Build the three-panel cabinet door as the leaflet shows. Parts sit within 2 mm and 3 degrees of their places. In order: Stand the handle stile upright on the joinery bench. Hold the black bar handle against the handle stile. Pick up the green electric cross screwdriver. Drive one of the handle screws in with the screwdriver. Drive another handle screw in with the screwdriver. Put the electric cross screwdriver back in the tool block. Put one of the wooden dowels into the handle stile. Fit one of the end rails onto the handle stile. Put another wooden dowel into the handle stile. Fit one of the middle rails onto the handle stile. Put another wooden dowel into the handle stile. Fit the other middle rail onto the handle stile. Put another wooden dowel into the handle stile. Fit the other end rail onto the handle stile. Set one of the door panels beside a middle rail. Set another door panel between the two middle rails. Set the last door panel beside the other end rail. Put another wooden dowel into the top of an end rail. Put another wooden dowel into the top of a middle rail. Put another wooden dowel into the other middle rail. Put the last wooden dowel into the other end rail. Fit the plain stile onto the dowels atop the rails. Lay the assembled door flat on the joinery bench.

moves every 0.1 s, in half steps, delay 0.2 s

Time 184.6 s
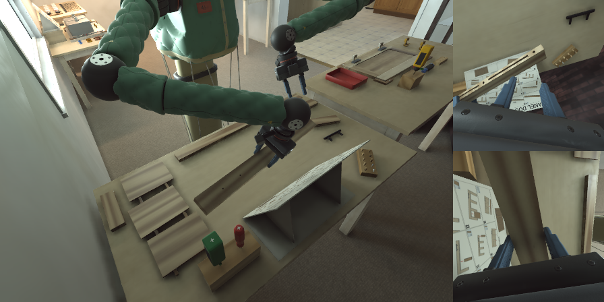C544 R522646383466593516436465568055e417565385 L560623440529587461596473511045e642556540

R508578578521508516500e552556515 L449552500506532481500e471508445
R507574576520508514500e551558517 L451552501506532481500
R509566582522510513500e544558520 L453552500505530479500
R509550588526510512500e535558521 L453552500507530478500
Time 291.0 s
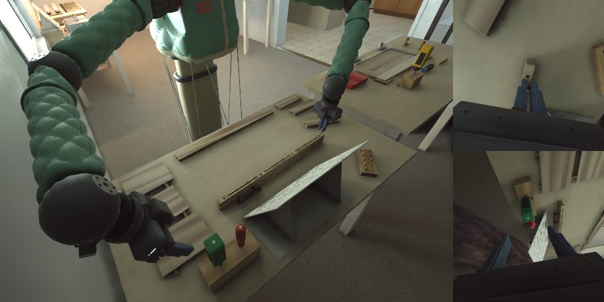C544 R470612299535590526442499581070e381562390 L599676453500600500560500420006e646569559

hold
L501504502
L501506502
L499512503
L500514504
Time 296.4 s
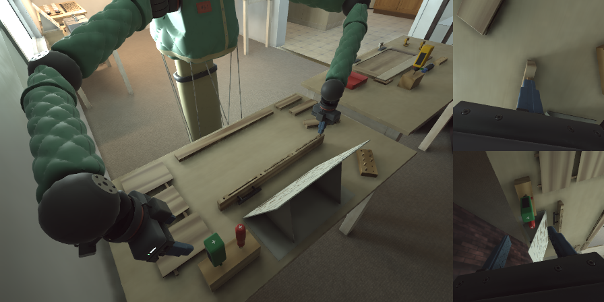C544 R470612299535590526442499581070e381562390 L599679453500600500560500420000e646572559

L500524504
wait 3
L500522504
L499524503
L499526503
L499526503
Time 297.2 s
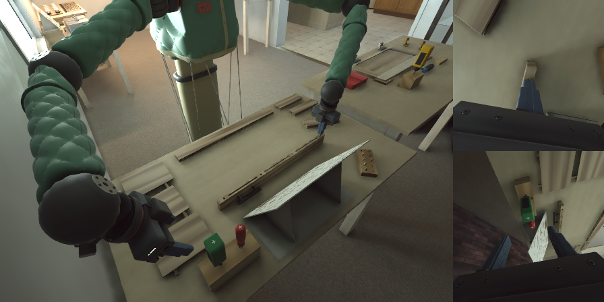C544 R470612299535590526442499581070e382562390 L599680453500600500560500420000e645573558

L500526504
L500526504
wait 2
L499518503
L499508503
L499488503e501492497
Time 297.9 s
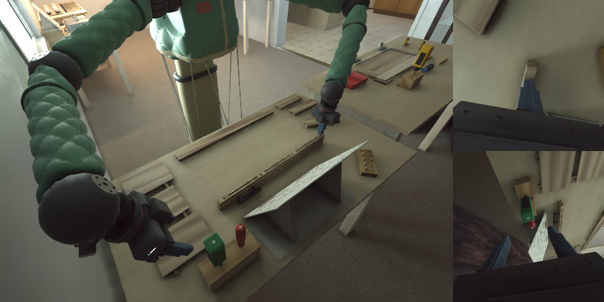C544 R470612299535590526442499581070e382563390 L599680453500600500560500420000e645573558

L499468503e504480499
L501458502
L500468504500500500500
L501484504
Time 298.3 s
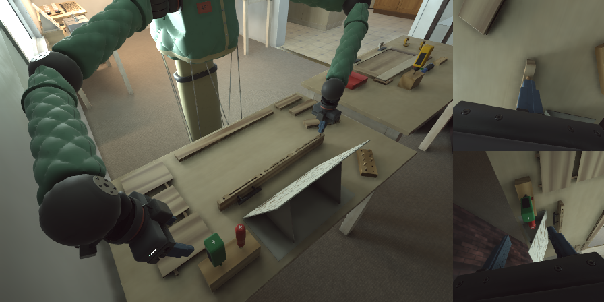C544 R470612298535590526442499581070e381563390 L599676453500600500560500420000e646571558

hold
hold
hold
L499488503
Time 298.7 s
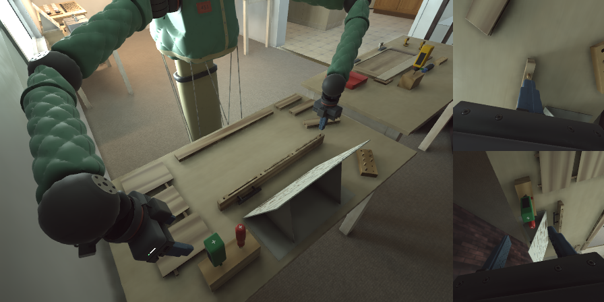C544 R470612299535590526442499581070e381562390 L599673453500600500560500420000e646569559

R498498507 L499476503
R497500510 L501464502
L500462504
L501464504
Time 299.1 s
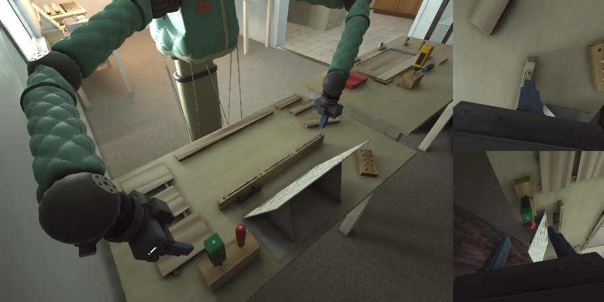C544 R470612299535590526442499581070e381562390 L599670453500600500560500420000e647568560

R500500504 L501476502
L500488500
hold
hold
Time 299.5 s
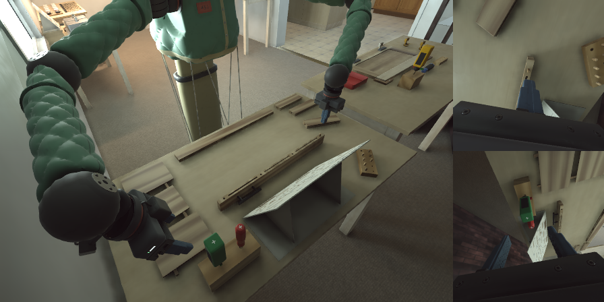C544 R470612300535590526442499581070e380562390 L599663453500600500560500420000e648565561

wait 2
B500501500
B500507500
L501500504 B499518500
B499532499
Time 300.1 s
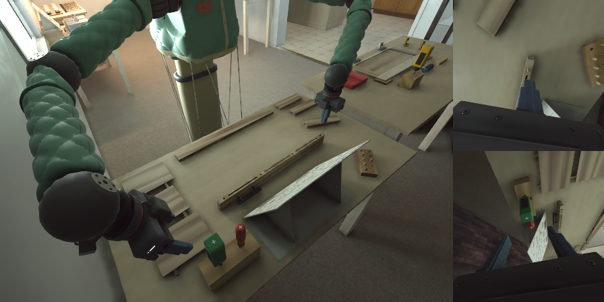C544 R470612300535590526442499581070e380562391 L599663453500600500560500420000e648565561

B498544499
B498554499
B498559499
B498560499
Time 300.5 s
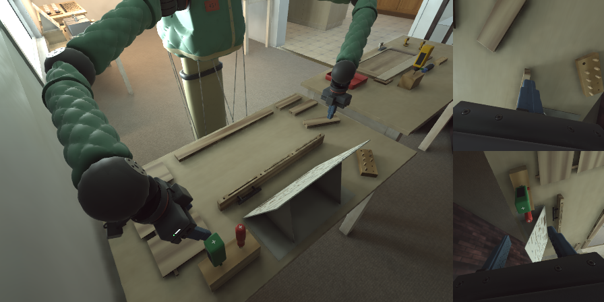C544 R481612308535590526442499581070e389562398 L610663462500600500560500420000e657564569

R497504499 B497558499
B498552499
B498545500
B499533500
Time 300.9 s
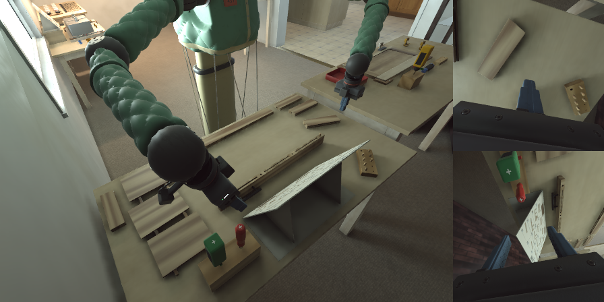C544 R499612323535590526442499582070e407563413 L629663476500600500560500420000e676564582

B499520500
hold
hold
hold
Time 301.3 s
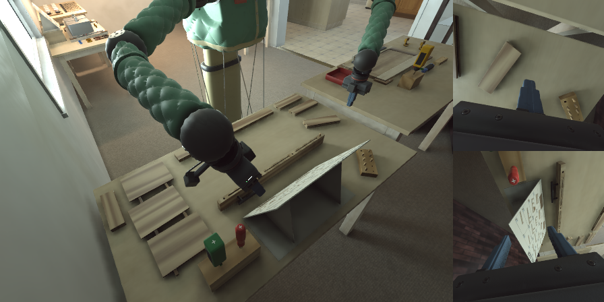C544 R509611331535590526442499582070e418562422 L639663484500600500560500420000e687564591

hold
hold
R487500511498504501500
R465508515497510503500
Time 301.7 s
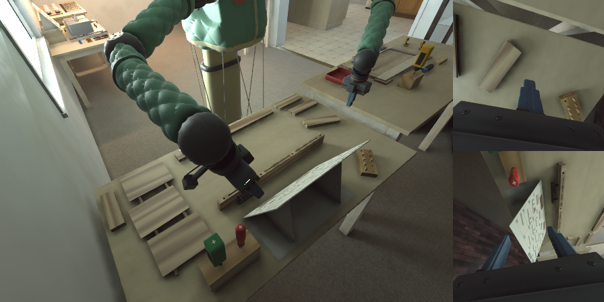C544 R508612330535590526442499582070e419562422 L638663483500600500560500420000e687564591

R435518520497520503500
R414526527495526504500
R401530532494530502500
R395534534492532503500
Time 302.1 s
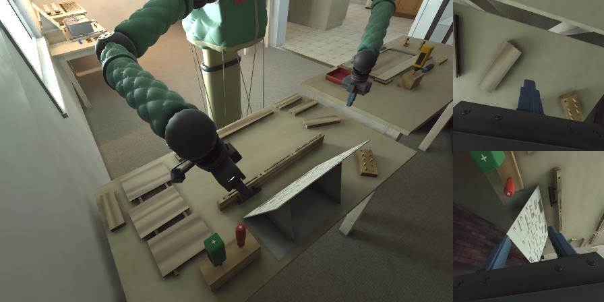C544 R499615333535591521451499587070e410563425 L638663483500600500560500420000e687564591

R395538534494534502500e399484555
R395542534494534502500
R399542533494534500500
R397544534494534500500
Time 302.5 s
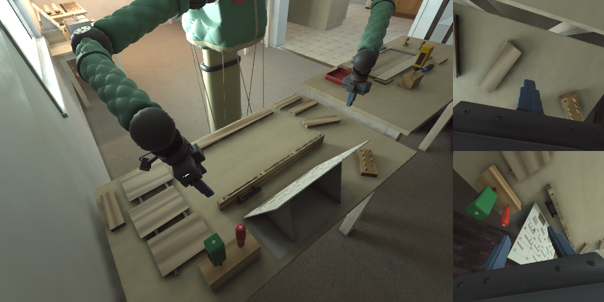C544 R477622339537593508472503596070e386561436 L638663483500600500560500420000e687565591

R397546534495534498500
R399546533494534496500
R399548533494532496500
R399548533494532496500
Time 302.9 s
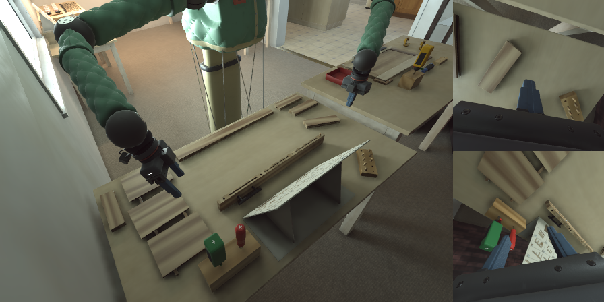C544 R456632346538592495496507600070e368556450 L638663483500600500560500420000e687565591

R401548532493532494500
R401548532495534491500
R401550532495532491500
R401550532495532491500
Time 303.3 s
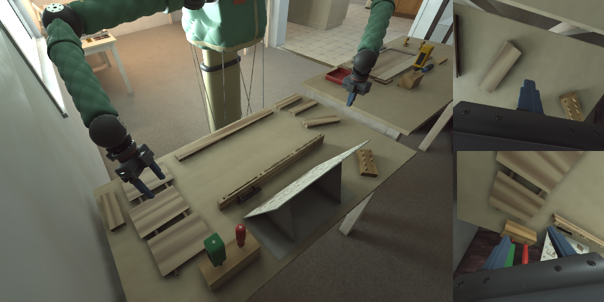C544 R435642352539590481520511597070e355549462 L638663483500600500560500420000e687565591

R401552532494532489500
R401552532493532488500
R403552532495530487500
R403554532495530487500
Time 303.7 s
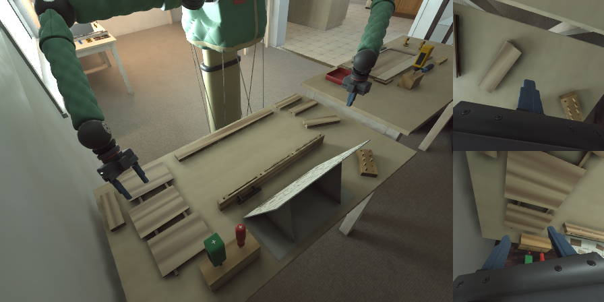C544 R415652358540586469543513589070e347541472 L638663483500600500560500420000e687565591

R401554532494530485500
R410550529494528485500
R432538523496522489500
R462522514498512494500
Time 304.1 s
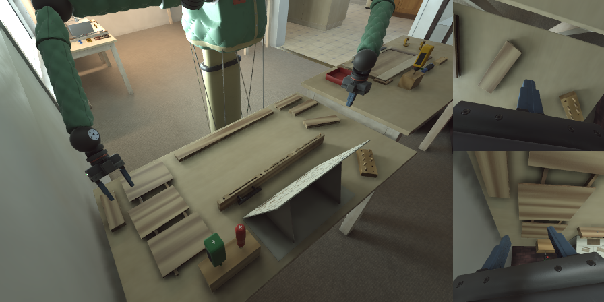C544 R395664364540581457562510577070e343537478 L638663483500600500560500420000e687565591

R478514510499508496500
R479514508499508496500
R478514510498506494500
R478514510499506496500
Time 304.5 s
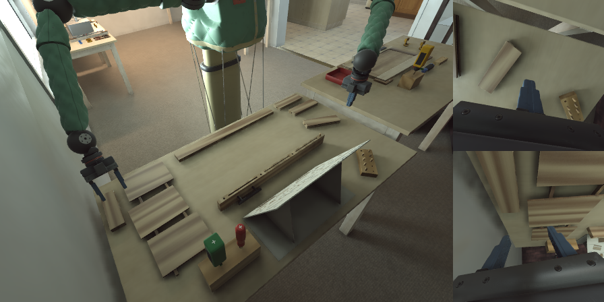C544 R386669367540578452570508571070e341538481 L638663483500600500560500420000e687565591

R476512509499506496500
R477512508499508496500
R477512508498508494500
R478512510498506494500
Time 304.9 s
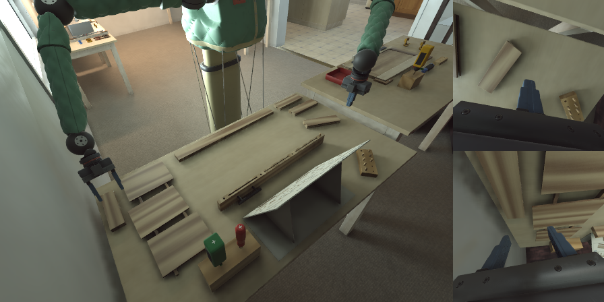C544 R381672368540577449573506568070e340540483 L638663483500600500560500420000e687565591

R476514511498506494500
R476514511499508496500
R477514508499508496500
R478514510499506496500
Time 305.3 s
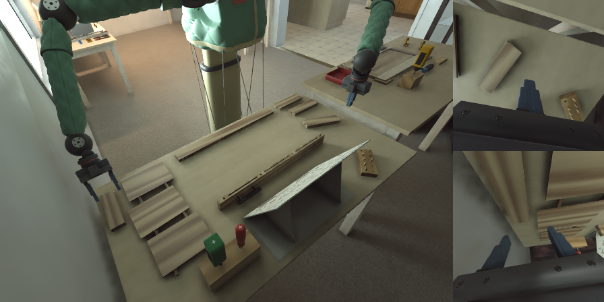C544 R377674370540574447577504564070e337546488 L638663483500600500560500420000e687565591

R478514510498506494500
R476514511498506494500
R472516510498508494500
R472518510498508494500
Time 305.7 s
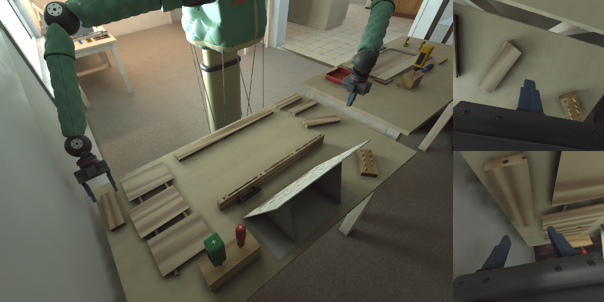C544 R372678371540573444580502560070e335551492 L638663483500600500560500420000e687565591

R484512508
hold
hold
hold
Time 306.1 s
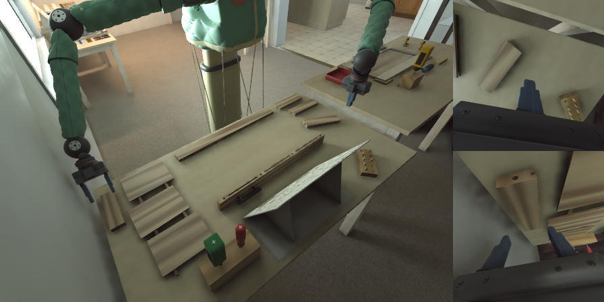C544 R368680372540571442582500557070e334558497 L638663483500600500560500420000e687565591

hold
R499506503e501510502 L499508503
R501520502e502524499 L501522502e499522496
R501536502500502500500e503538497 L501538502e499538496
R501542502e502542495 L501544502e499542496
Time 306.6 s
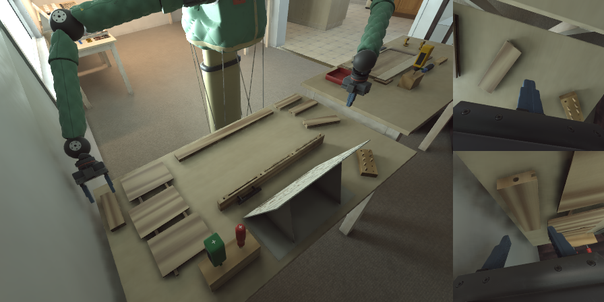C544 R367682372540571442582500557070e334558498 L638664483500600500560500420000e687565591

R499540503e500540496 L501542502e499540496
R501526502e500528496 L501528504e501530497
Re502512493
R501498504
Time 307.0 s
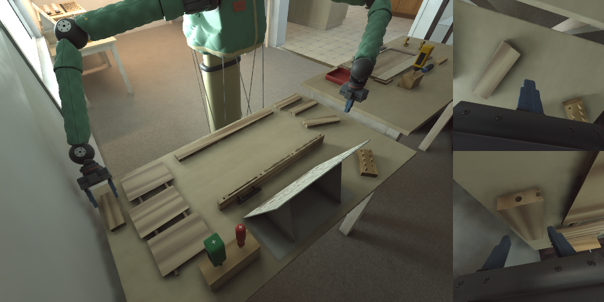C544 R367690372539571441583500556070e334567498 L638673483500600500560500420000e687573590

hold
L499504503
hold
R502502499503500501500
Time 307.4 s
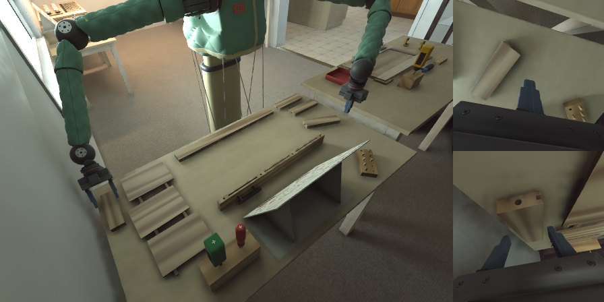C544 R368690372539571441583500556070e333568498 L638673483500600500560500420000e687574591

R505506496506500504500
R511512490512500508500e522474445
R515518484517500511500e534468424
R520520480519500512500e541468415
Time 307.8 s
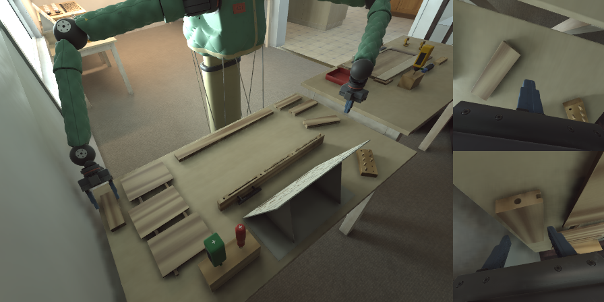C544 R368691372539572443583500556070e334566495 L638673483500600500560500420000e687574591

R517520483517500511500
R513516489514500508500
R505508496507500506500
R503502501
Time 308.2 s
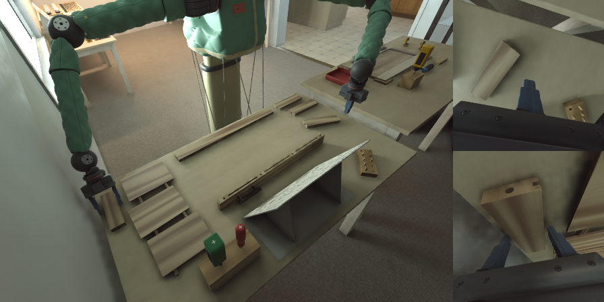C544 R371695367532582453583500556070e341560481 L638673483500600500560500420000e687574590

R501500504500500500500
hold
R501498502
R501498502500500500460
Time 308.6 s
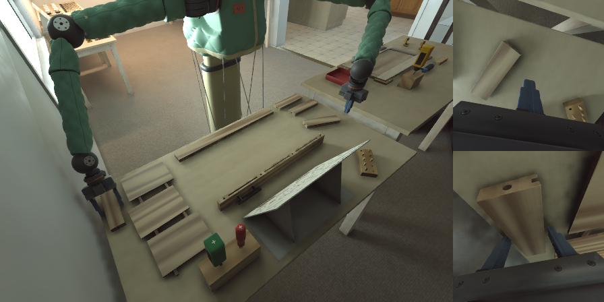C544 R372696367531584455583500556070e343559478 L638673483500600500560500420000e687574591

R501498502500500500460
R501498502500500500460
R501498502500500500460
R501498502500500500490
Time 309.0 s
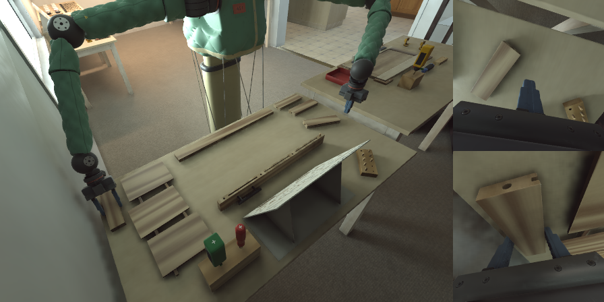C544 R372696367531584455583499556055e343559478 L638673483500600500560500420000e687574591

R501498504500500500490
R501498504498500501490
R501488504
R501476504
R507458506501498502500
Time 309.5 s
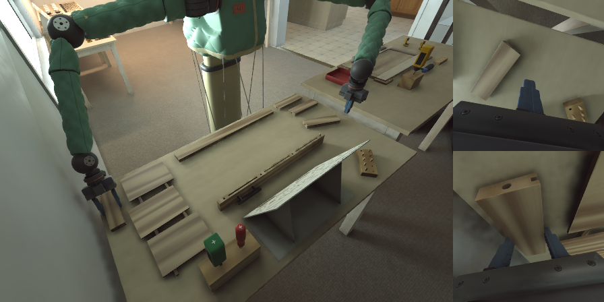C544 R372696367531584455583500556055e343559478 L638673483500600500560500420000e687574591

R516442509499494503500
R540438517496484508500
R564442528493476511500
R583450533492470514500
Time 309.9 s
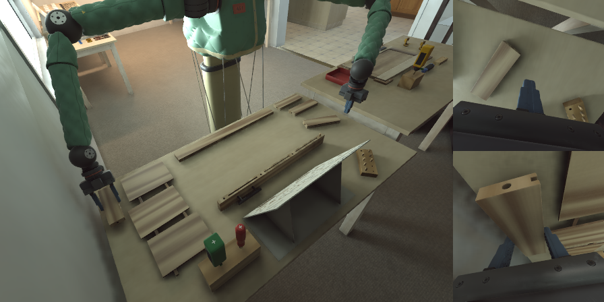C544 R375687368531584456581502559055e340556482 L638673483500600500560500420000e687574591

R590456537491466516500
R597462539489464517500
R600464540489466517500
R603466541489464517500e500496500
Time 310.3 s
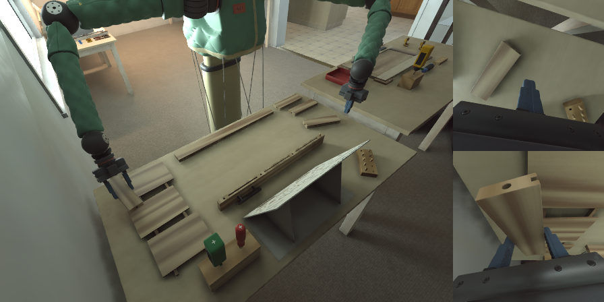C544 R392677374531585458565513575055e338550487 L638673483500600500560500420000e687574591

R600468540488464515500e500504500
R600470540488464515500
R599472542488466515500
R603472541487464516500
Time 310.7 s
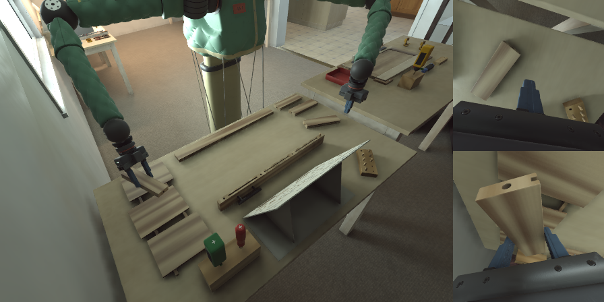C544 R412670382532585459542526587055e337548488 L638673483500600500560500420000e687574590

R604472540487464516500
R602474539486466514500
R601476542486466514500
R603476541486464514500
